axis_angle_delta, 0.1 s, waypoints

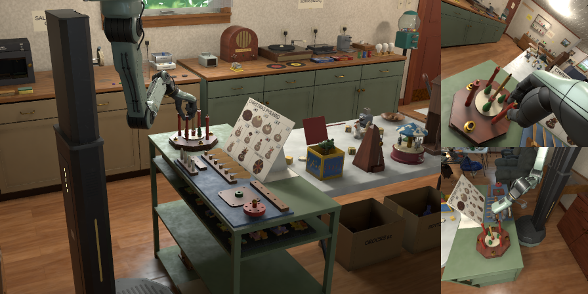R 523 393 973, 10 4 -99, 100 0 10, 6, tips 19 42 148, 31 69 150, 8 65 150, -13 52 67. Base. Camera -529 -1707 1772, 47 79 -38, 86 -51 1

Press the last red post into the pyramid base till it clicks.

position: 0.0 -0.1 0.1; gripper: 0.0; thumb: 0.0 1.5 -0.5; index: -0.3 -0.8 -0.2; middle: 0.0 -0.5 -0.2; ring: 0.0 0.0 0.0
